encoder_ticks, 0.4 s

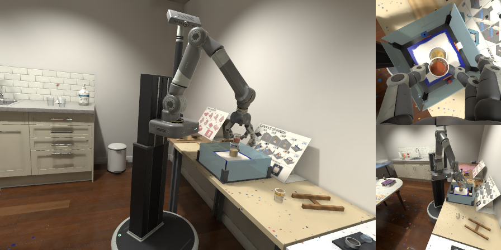R joints -8 11 1 128 16 60 -55, 410 172 228, -16 40 -90, 91 42 2, 35, tips 0 -30 176, 30 95 177, 0 28 178, -30 95 176. Torso joints 810. Base. Camera 797 -1028 516, -51 83 -20, 84 54 10
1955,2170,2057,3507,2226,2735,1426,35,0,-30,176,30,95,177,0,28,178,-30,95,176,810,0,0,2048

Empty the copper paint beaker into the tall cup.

1955,2170,2057,3507,2226,2736,1427,20,0,-16,172,30,94,177,0,5,171,-30,95,176,810,0,0,2048
